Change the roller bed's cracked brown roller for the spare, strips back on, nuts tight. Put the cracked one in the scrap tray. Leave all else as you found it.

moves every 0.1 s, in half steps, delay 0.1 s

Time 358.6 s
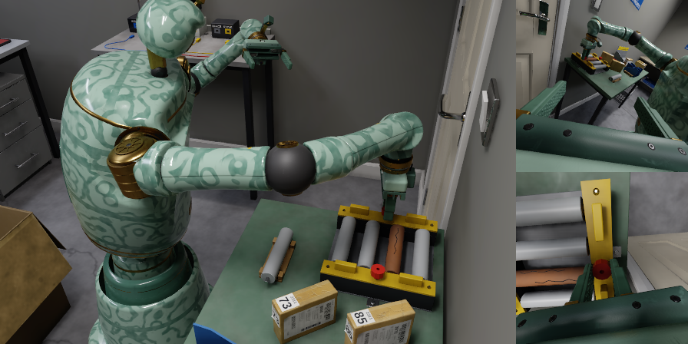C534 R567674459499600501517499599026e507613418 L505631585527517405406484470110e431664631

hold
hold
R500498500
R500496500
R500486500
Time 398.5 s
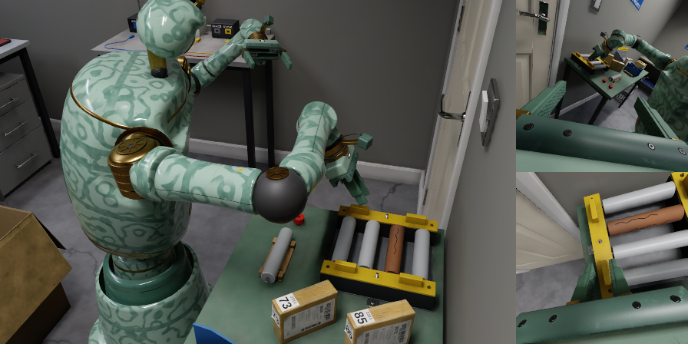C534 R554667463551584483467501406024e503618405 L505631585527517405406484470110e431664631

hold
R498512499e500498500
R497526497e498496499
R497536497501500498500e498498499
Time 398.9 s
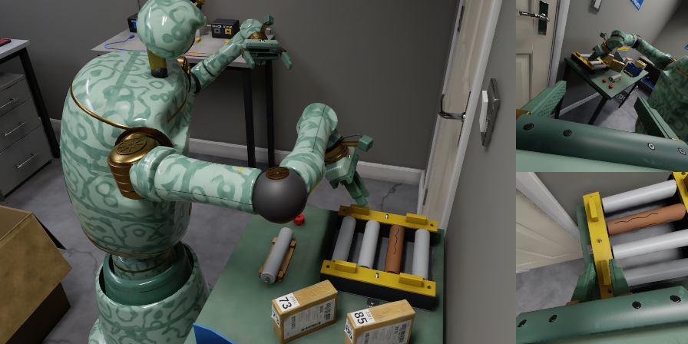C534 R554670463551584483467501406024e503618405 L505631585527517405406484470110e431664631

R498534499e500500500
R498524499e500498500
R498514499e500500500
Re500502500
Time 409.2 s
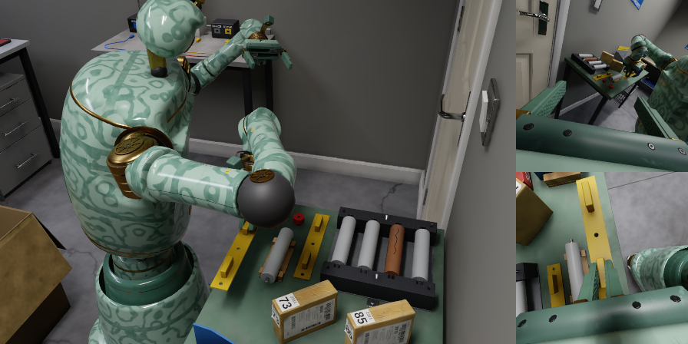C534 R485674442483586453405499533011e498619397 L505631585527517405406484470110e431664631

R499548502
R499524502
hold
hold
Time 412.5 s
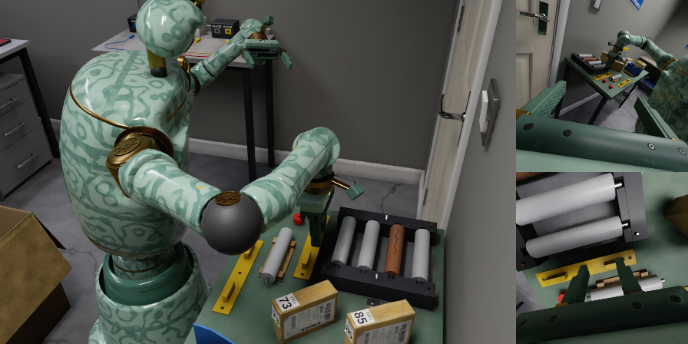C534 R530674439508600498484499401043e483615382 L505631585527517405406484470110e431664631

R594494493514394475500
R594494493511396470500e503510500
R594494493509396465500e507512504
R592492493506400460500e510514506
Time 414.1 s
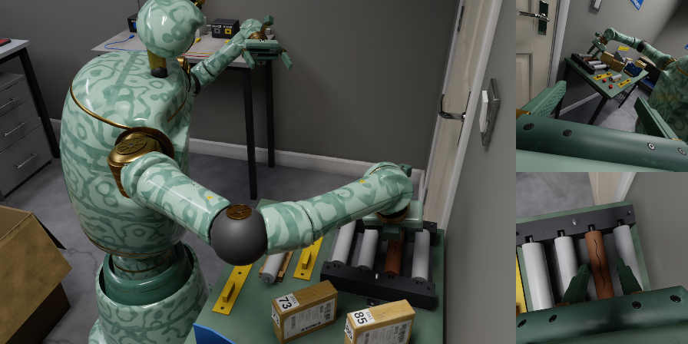C534 R567673436529588537593483467043e486621384 L505631585527517405406484470110e431664631

R499522502
R499532502
R499534502
R497530500
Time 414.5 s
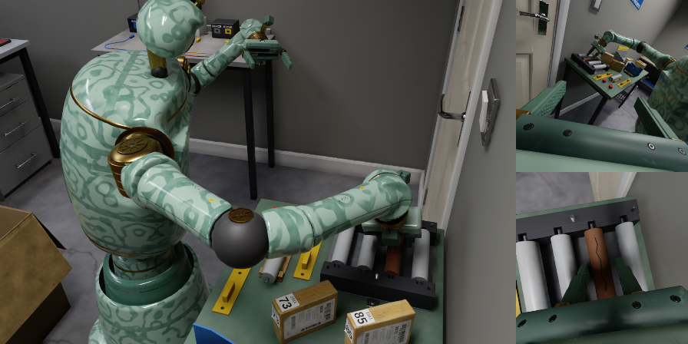C534 R567679437529588537593483467043e487623384 L505631585527517405406484470110e431664631

R497522500
R498512499
R500506500
hold
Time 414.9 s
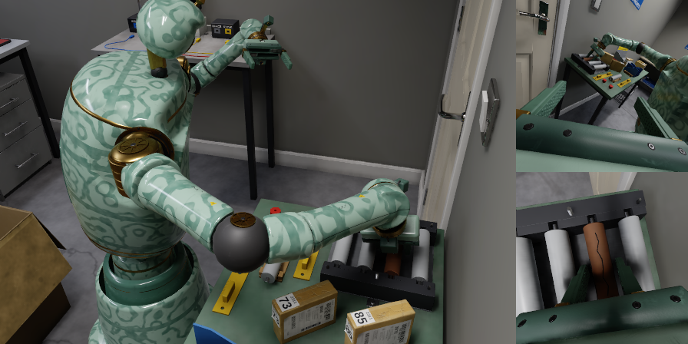C534 R567682436529588537593483467043e487625384 L505631585527517405406484470110e431664631

hold
R498500499500500500460
R498500499500500500460
R498500499500500500469
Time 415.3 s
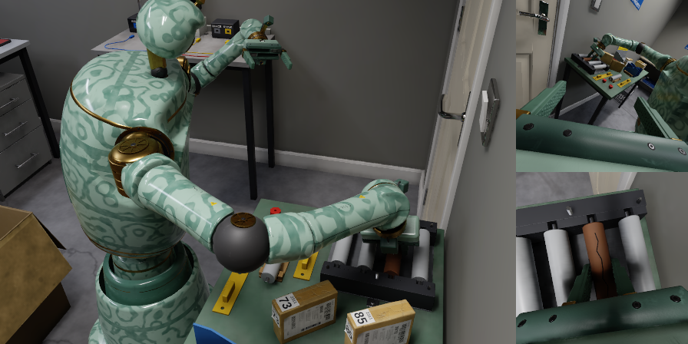C534 R567682436529588537593483467031e487625384 L505631585527517405406484470110e431664631

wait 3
R500486500
R500468500
R498440499
R494420492500504500500
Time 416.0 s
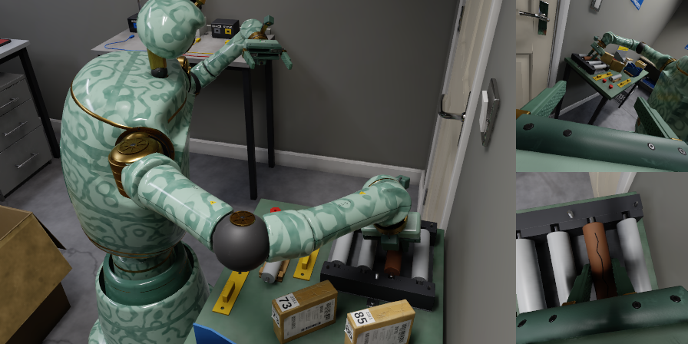C534 R567676436529588537593483467031e486623384 L505631585527517405406484470110e431664631

R487410472500512503500
R480408450500524506500
R468430427501536508500
R459454408499546510500
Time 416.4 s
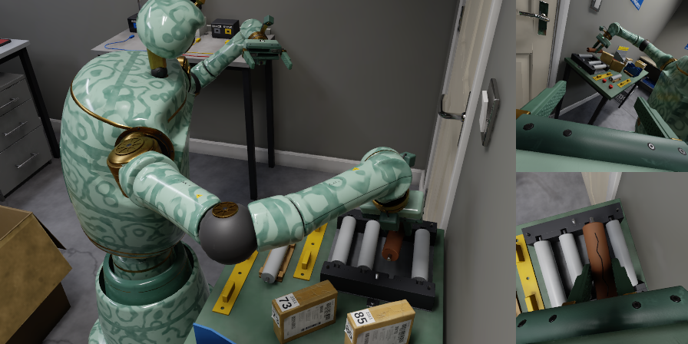C534 R563659427531589532587486453031e480616379 L505631585527517405406484470110e431664631

R452478394501552511500
R450492390501554511500
R452498391501552508500e434504466
R450498390500554506500
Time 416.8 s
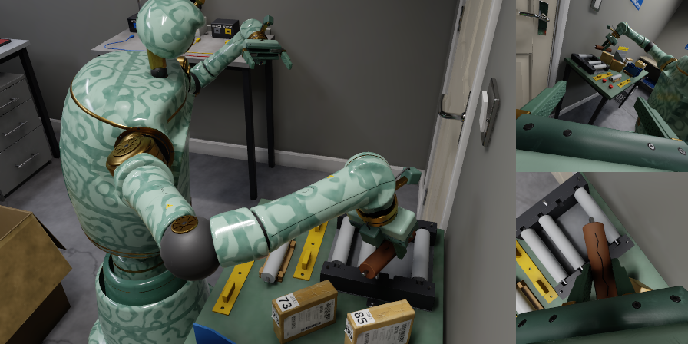C534 R552656402535592519561493421031e466616371 L505631585527517405406484470110e431664631

R451498393502554504500
R450500390503556503500
R452498391503556503500
R452498391503554500500
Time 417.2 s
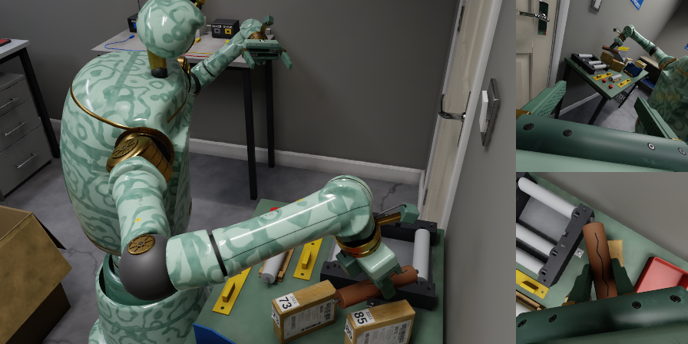C534 R542656379538592506525496403031e453620366 L505631585527517405406484470110e431664631

R450498390503554497500
R452502391504554495500
R454518395504552495500
R457538406502546494500
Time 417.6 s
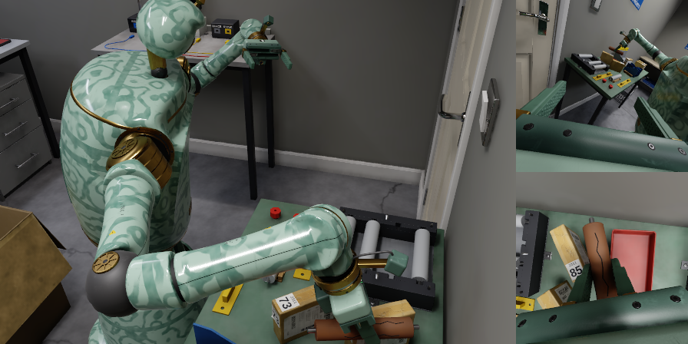C534 R534658360541591496493499400031e441625364 L505631585527517405406484470110e431664631

R467564428502536494500
R477580453501524496500
R487570475
R494548492501504498500
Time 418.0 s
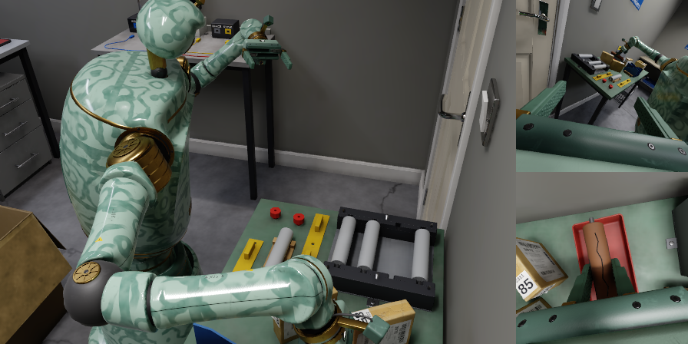C534 R529672349542590489474501403031e434628364 L505631584527517405406484470110e431664631

R497524500
R499506502500500500500
hold
hold
hold
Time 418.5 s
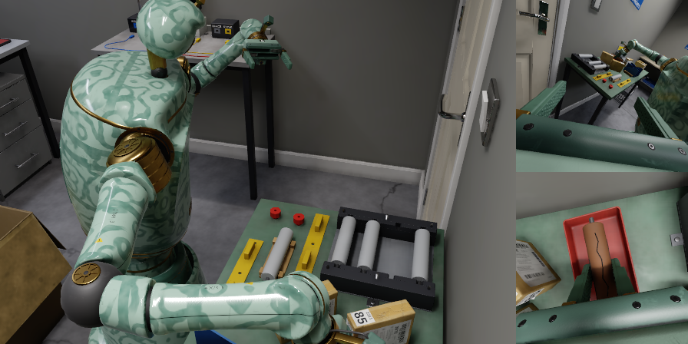C534 R529676349542590489473501404031e434629364 L505631585527517405406484470110e431664631

R498510499
R497522497e499508502
R497538497e499510504
R497544497
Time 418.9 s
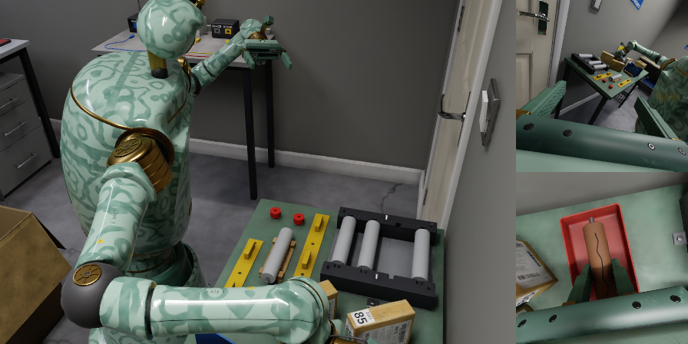C534 R529682348542590489473501404031e434630364 L505631585527517405406484470110e431665631

R498536499
R497528500
R499516502
R499508502500500500512
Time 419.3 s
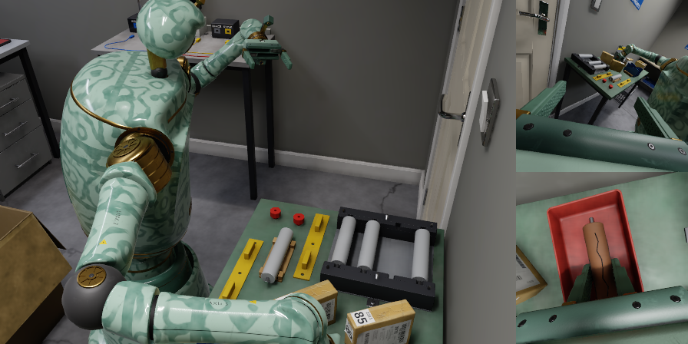C534 R529687348542590489473501404031e434630364 L505631585527517405406484470110e431664631

hold
hold
hold
R498498499
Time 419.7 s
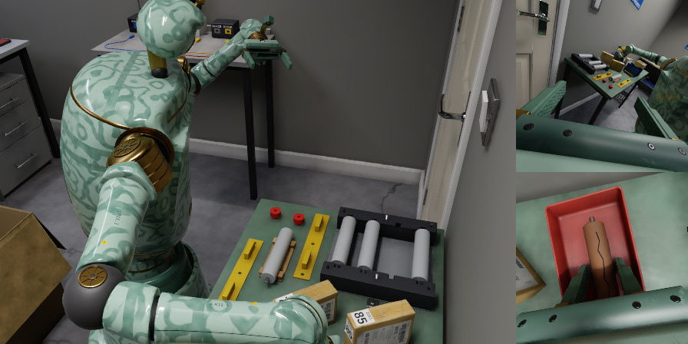C534 R528687348542590489473501404043e434630364 L505631585527517405406484470110e431665631

hold
hold
hold
hold
R500486500
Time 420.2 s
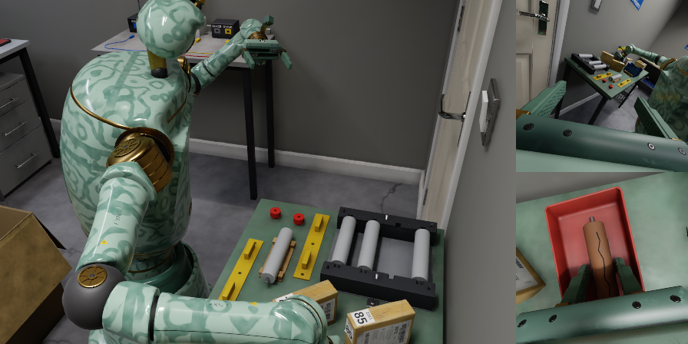C534 R528687348542590489473501404043e434630364 L505631585527517405406484470110e431665631

R500470500
R500454500
R499440502
R498422511499494502500
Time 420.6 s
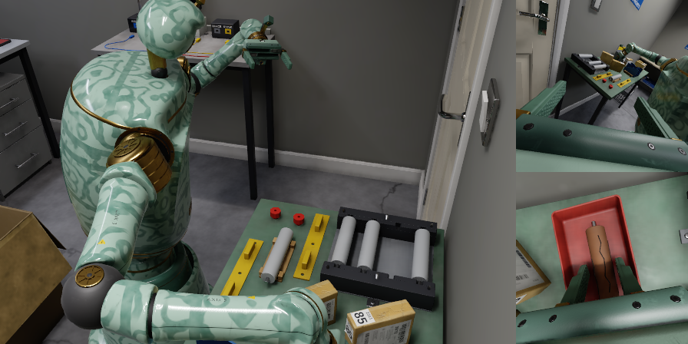C534 R528679348542590489473501404043e434629364 L505631585527517405406484470110e431665631

R493408526499488504500
R488414550499478507500
R482432575498468509500
R476458594498458509500
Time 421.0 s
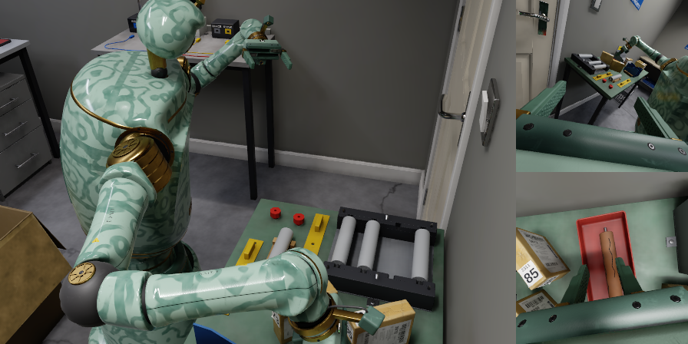C534 R526663355541591493485499401043e434628364 L505631585527517405406484470110e431665631

R473480607499452510500e496504502
R472494611501448508500e496506502
R470500612502448507500e499504502
R469502614502448504500e499500502
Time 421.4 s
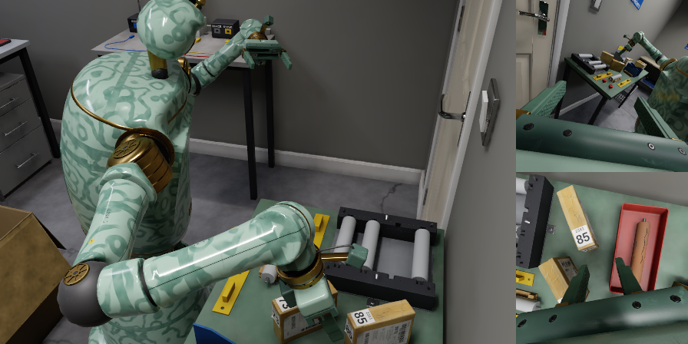C534 R521659377536593504519497402043e433629364 L505631585527517405406484470110e431665631

R469502614502446504500e504498501
R469502614503446503500e510496501
R469502614504448501500e514494502
R470502612504448498500e518494500
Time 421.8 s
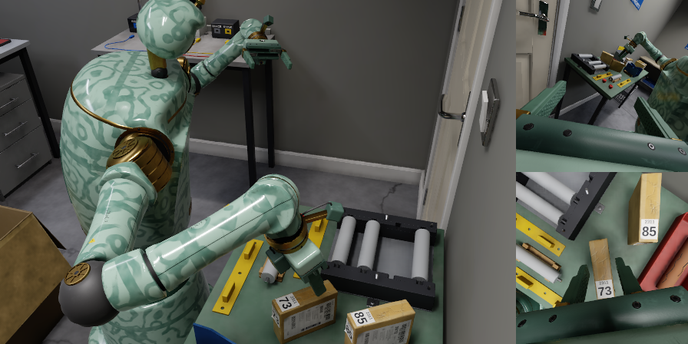C534 R515659400530594517553498415043e434628364 L505631585527517405406484470110e431664631

R469502614505446497500
R472502611507448495500
R470502610508450494500
R471514605507454492500
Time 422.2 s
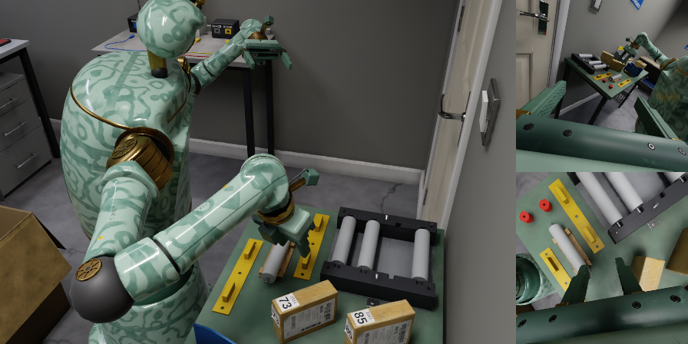C534 R508660426524592531583498444043e440625364 L505631585527517405406484470110e431665631

R475532592507458492500
R479556572508468494500
R483570549507478495500
R490562526504488498500
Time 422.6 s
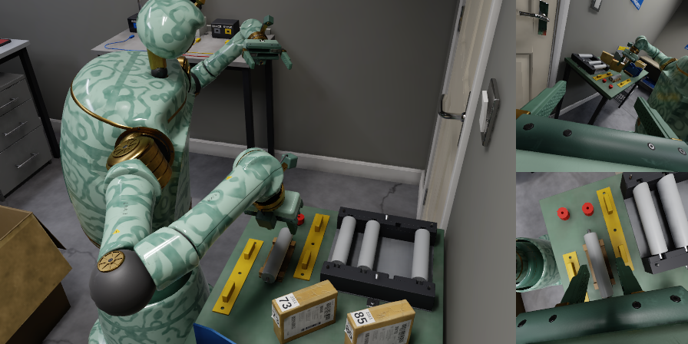C534 R504670441520590539593495465043e446625365 L505631585527517405406484470110e431664631

R495544512
R497522503
R497508500501500498500
hold
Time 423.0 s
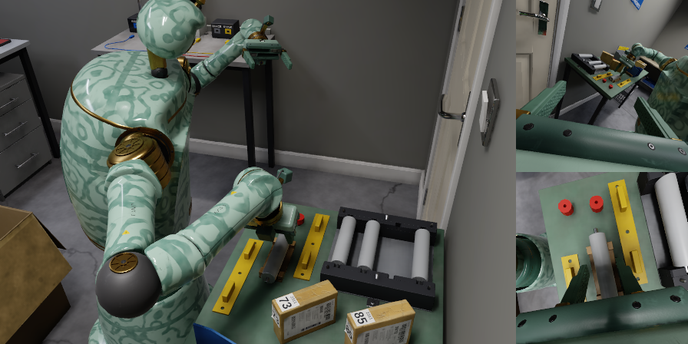C534 R503676442519590540594495467043e446626365 L505631585527517405406484470110e431664631

hold
R498508499
R500520497
R498532496500498500500
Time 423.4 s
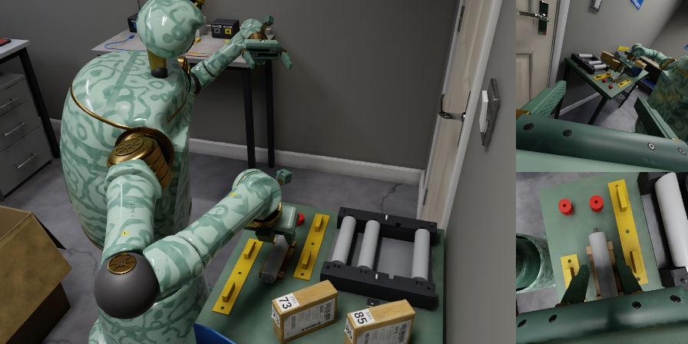C534 R503678442519589540594495467043e446626365 L505631585527517405406484470110e431665631

R500538497
R500532497
R498524499
R498514499
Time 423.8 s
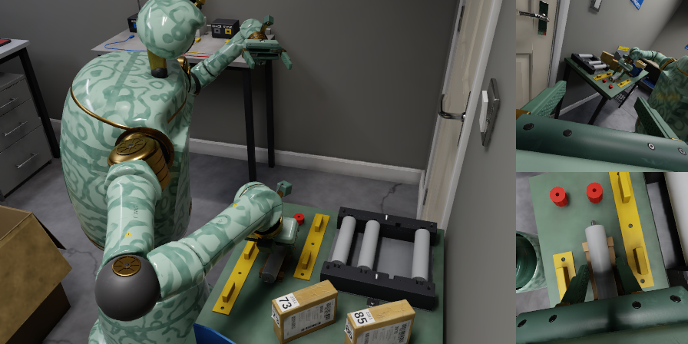C534 R503684441519589541594495467043e446627365 L505631585527517405406484470110e431665631

R500508500
hold
hold
R497498500500500500460
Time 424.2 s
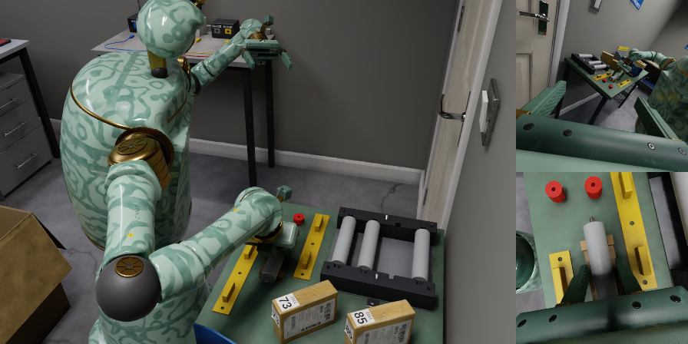C534 R504686441519589541594495467043e446627365 L505631585527517405406484470110e431665631

R497498500500500500460
R500498500500500500465
hold
hold
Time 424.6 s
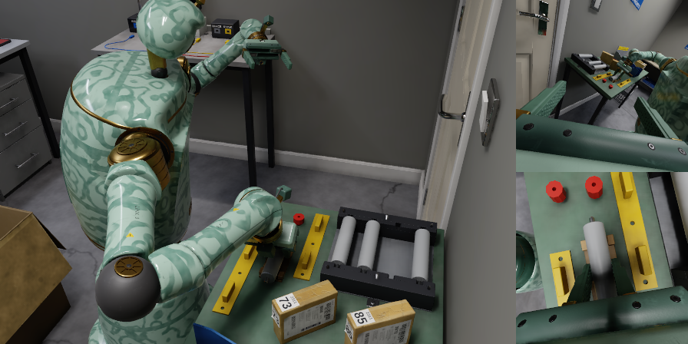C534 R503686441519589541594495467031e446627365 L505631585527517405406484470110e431665631

hold
R498486499
R500468500
R511448499
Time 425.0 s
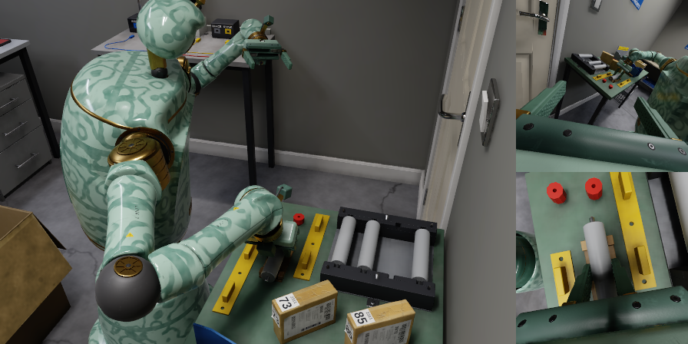C534 R504682441519589541594495467031e446627365 L505631585527517405406484470110e431665631

R524438497
R546448496
R568464496
R592480493
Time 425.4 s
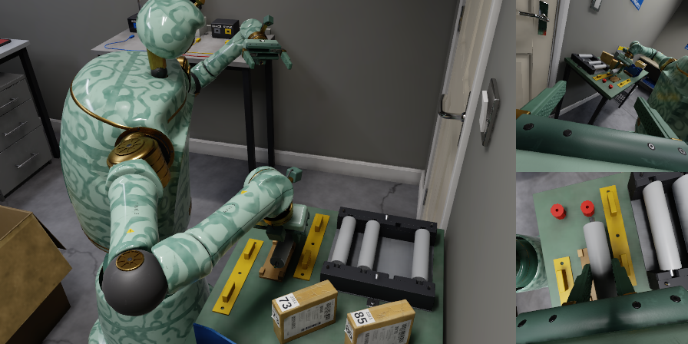C534 R512673441518589541595495468031e453624366 L505631585527517405406484470110e431665631

R607488490
R613492490e577482528
R616492490e577482533
R617490488e578486539
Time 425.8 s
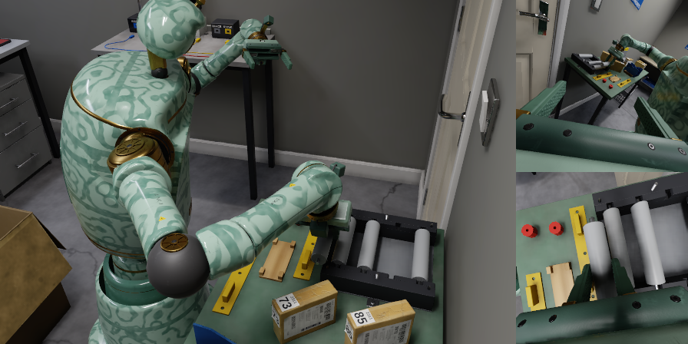C534 R535671439518589541595496468031e469621372 L505631585527517405406484470110e431665631

R617490488e572488542
R611492489500502497500
R599496491
R579510492
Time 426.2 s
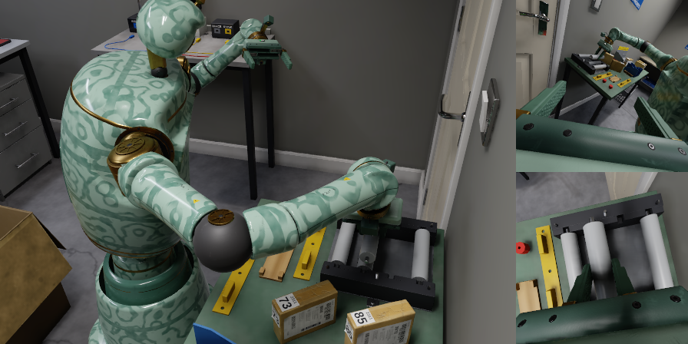C534 R558669437518589542594496468031e484619382 L505631585527517405406484470110e431664631

R559522493500500497500
R534534495
R512534495
R501522498
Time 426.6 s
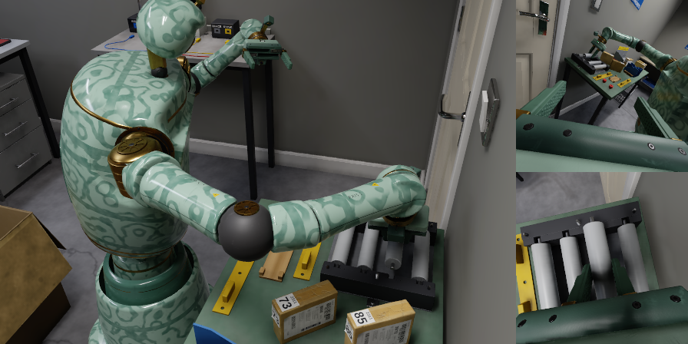C534 R567675437519589542594495468031e489622387 L505631585527517405406484470110e431664631

R498508499
hold
hold
R497506497
R497512497
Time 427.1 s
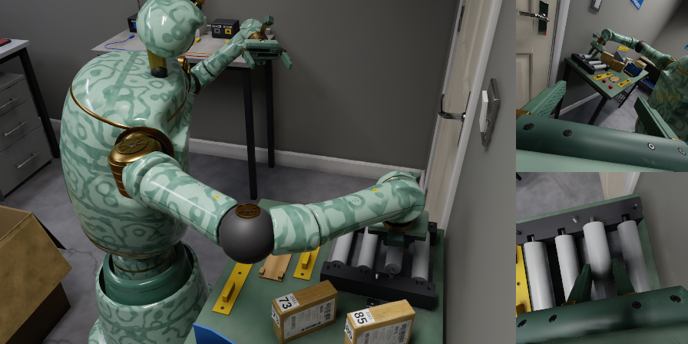C534 R567677436519589542594495467031e489623386 L505631585527517405406484470110e431664631

R497516500
R499518502
R499518502
R498514499
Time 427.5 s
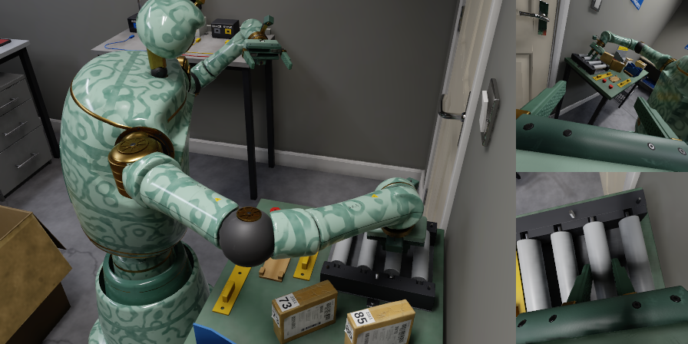C534 R567681436519589542594495467031e489625387 L505631585527517405406484470110e431664631

R498508499
hold
hold
hold
R500502500500500500512
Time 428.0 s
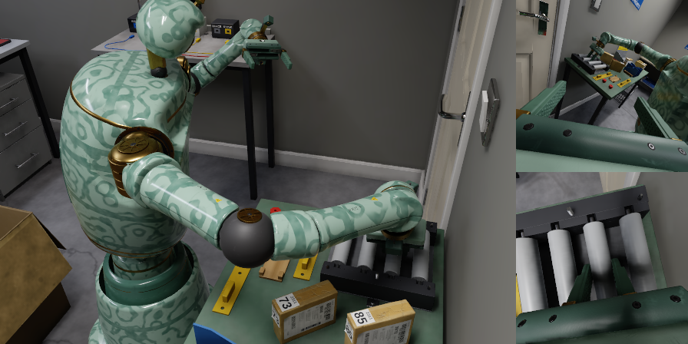C534 R567682436519589542594495467031e489625387 L505631585527517405406484470110e431664631

hold
hold
hold
R497490500
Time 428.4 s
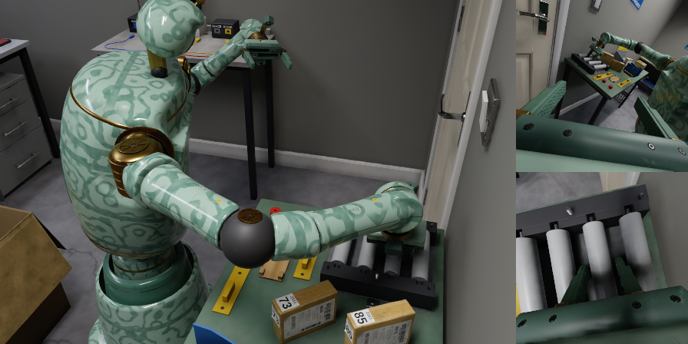C534 R567682436519589541594495467043e489625387 L505631585527517405406484470110e431664631

R497478500
R498462499500502500500
R497450500502504501500
R489454501500510506500
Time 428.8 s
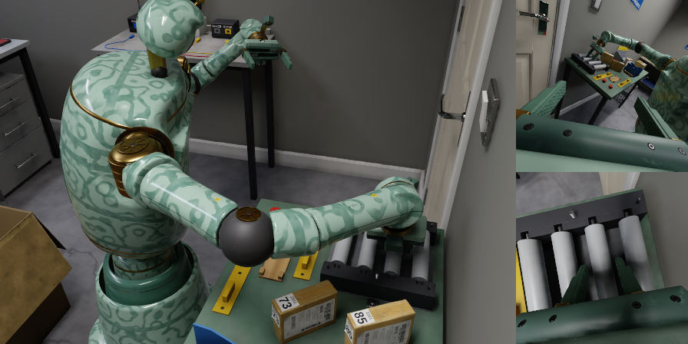C534 R566676436520589542594495466043e489622386 L505631585527517405406484470110e431664631

R477468501497522513500
R462484504494540522481
R445494505493556529500
R429502504489574533500e482476487
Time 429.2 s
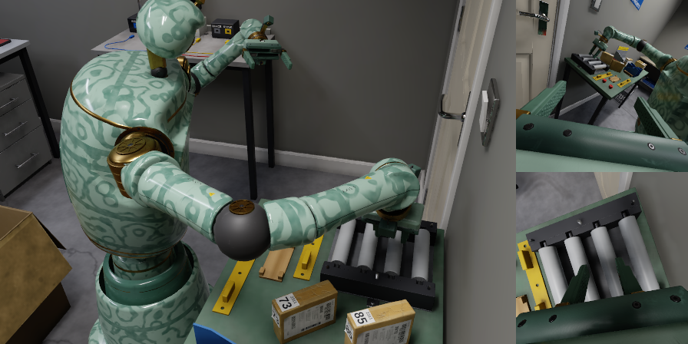C534 R561671437517592535585504448025e486618384 L505631585527517405406484470110e431664631

R417504507487588536500e481470488
R410504509484596536500e484474491
R407504509482600532500
R407506506479602527500
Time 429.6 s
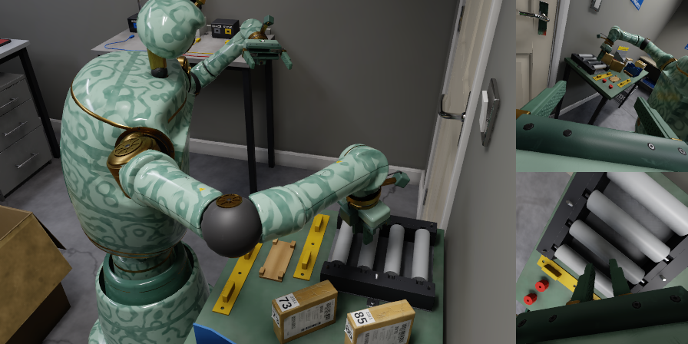C534 R543672438510598517535513407024e483614382 L505631585527517405406484470110e431664631

R408504507476604521500
R407502506473604516500
R408502507471602509500
R407502509469602505500
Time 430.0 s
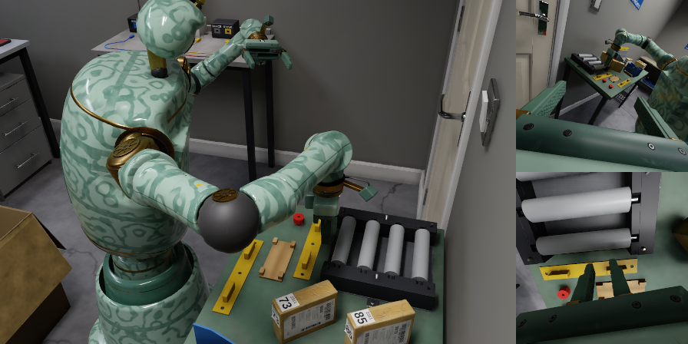C534 R522674439500600492453493412024e484611383 L505631585527517405406484470110e431664631

R407502509469602499500
R407502509466602494500e527490527
R408502507462600488500
R410500509461596484500
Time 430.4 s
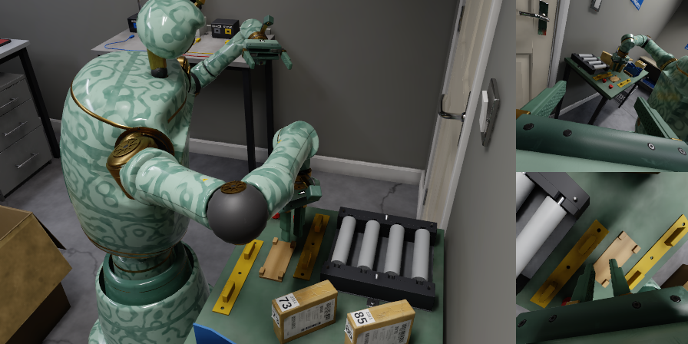C534 R505674441493596474410482460024e489610388 L505631585527517405406484470110e431664631

R414500507461588481500
R427502508466572481500
R444506506474556485500
R462512504482538490500
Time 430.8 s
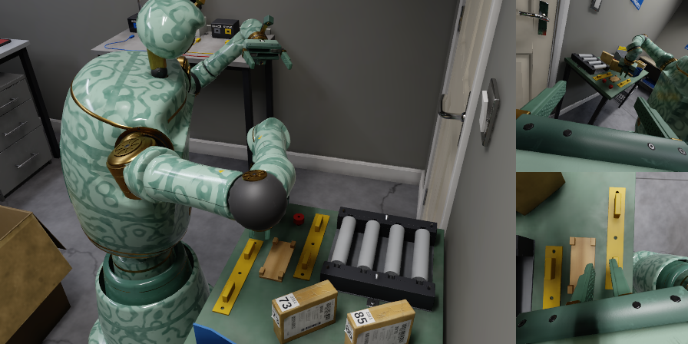C534 R489675442485589457402494520024e496613396 L505631585527517405406484470110e431664631

R477524501491520495500
R489524501496508499500
hold
R499502502
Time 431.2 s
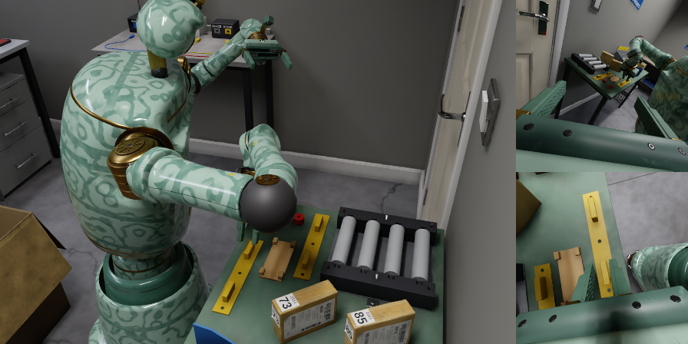C534 R485679442482586453406499534024e498617398 L505631585527517405406484470110e431664631

hold
hold
R500514500
R500526500
